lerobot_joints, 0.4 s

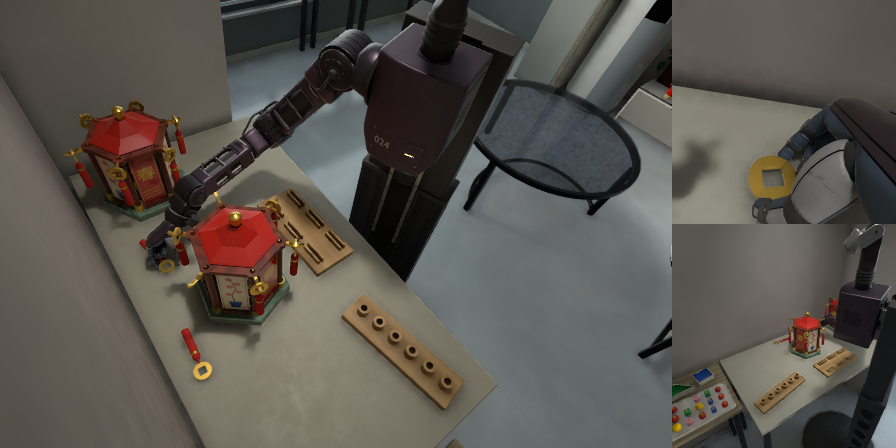R joints -4 35 4 78 39 -34 37, 461 -387 14, 29 37 -88, 78 -63 0, 23, tips 12 15 105, 12 63 106, 5 37 62, -8 34 55, -18 33 50. Torso joints 762. Base. Camera 736 170 910, -57 -25 -78, -53 84 12
{"j1.pos": -3.8, "j2.pos": 34.7, "j3.pos": 3.5, "j4.pos": 78.5, "j5.pos": 39.0, "j6.pos": -33.8, "j7.pos": 36.9, "grip.pos": 28, "thumb_x.pos": 12.5, "thumb_y.pos": 14.7, "thumb_z.pos": 104.5, "index_x.pos": 12.4, "index_y.pos": 62.9, "index_z.pos": 105.7, "middle_x.pos": 5.2, "middle_y.pos": 37.0, "middle_z.pos": 62.1, "ring_x.pos": -8.0, "ring_y.pos": 33.6, "ring_z.pos": 55.2, "little_x.pos": -18.3, "little_y.pos": 33.2, "little_z.pos": 49.6, "t1.pos": 762.5, "forward.pos": 0.0, "left.pos": 0.0, "turn_left.pos": 0.0}

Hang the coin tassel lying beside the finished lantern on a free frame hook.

{"j1.pos": -5.5, "j2.pos": 36.0, "j3.pos": 6.0, "j4.pos": 85.1, "j5.pos": 37.3, "j6.pos": -39.0, "j7.pos": 40.3, "grip.pos": 26, "thumb_x.pos": 12.5, "thumb_y.pos": 15.7, "thumb_z.pos": 104.4, "index_x.pos": 12.4, "index_y.pos": 62.4, "index_z.pos": 105.5, "middle_x.pos": 5.1, "middle_y.pos": 37.1, "middle_z.pos": 61.5, "ring_x.pos": -8.0, "ring_y.pos": 33.6, "ring_z.pos": 54.2, "little_x.pos": -18.1, "little_y.pos": 33.3, "little_z.pos": 48.8, "t1.pos": 762.5, "forward.pos": 0.0, "left.pos": 0.1, "turn_left.pos": 0.0}
